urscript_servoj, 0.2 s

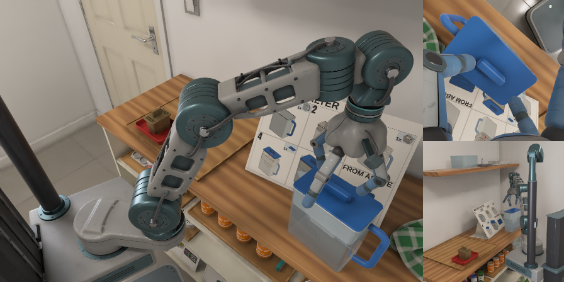R joints 37 -9 20 60 0 100 -129, 544 -289 264, 0 0 -100, -19 98 0, 72, tips 0 -46 157, 113 0 147, 0 46 157, -112 0 148. Torso joints 573. Base. Camera 118 -559 749, 33 69 -65, 88 -47 -5
servoj([0.6497, -0.1590, 0.3461, 1.0455, -0.0025, 1.7464, -2.2460])
rq_move(140)
set_thumb([0.000, -0.046, 0.157])
set_index([0.113, 0.000, 0.147])
set_middle([0.000, 0.046, 0.157])
set_ring([-0.112, 0.000, 0.148])
set_torso([0.573])
set_base([0.000, 0.000, 0.0000])

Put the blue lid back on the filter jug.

servoj([0.6926, -0.1456, 0.2977, 1.0337, -0.0041, 1.8099, -2.3004])
rq_move(139)
set_index([0.123, 0.000, 0.139])
set_ring([-0.123, 0.000, 0.139])
set_base([0.000, 0.000, -0.0001])
